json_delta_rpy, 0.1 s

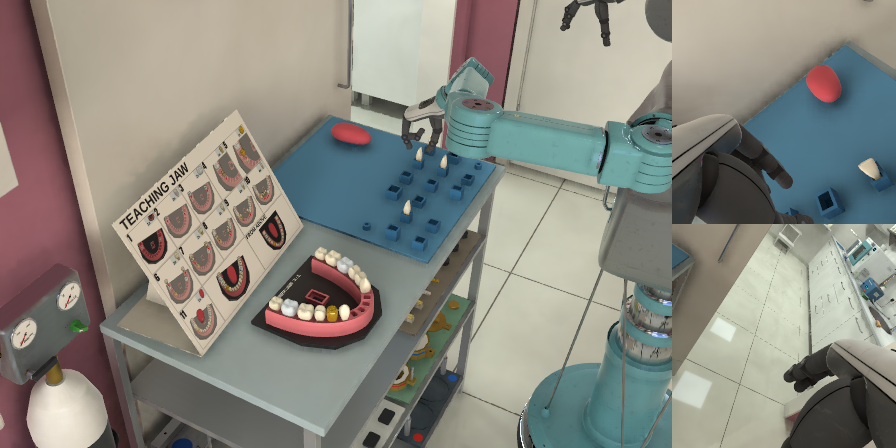R 400 -330 271, 0 0 -100, 98 -20 0, 96, tips 15 -12 123, 21 106 124, 4 106 125. L 581 119 115, -1 0 -100, -95 -32 1, 18, tips 15 -24 125, 15 -69 126, 6 -43 74. Base. Camera -174 1494 1133, 45 -63 -63, -81 -59 1

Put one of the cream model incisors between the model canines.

{"left": {"position": {"x": 6.8, "y": -21.8, "z": 0.1}, "rotation": {"roll": 0.1, "pitch": -0.1, "yaw": -1.8}, "grip": 0.19}}
